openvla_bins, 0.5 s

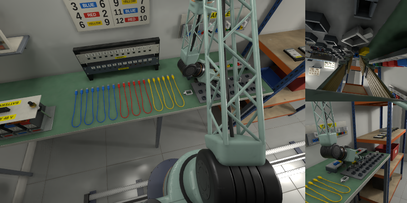R 486 -167 931, 87 9 49, -22 -81 54, 30. Base. Camera 1579, 0 -55 -84

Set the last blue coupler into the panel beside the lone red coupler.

130 128 129 128 128 128 19 128 128 128
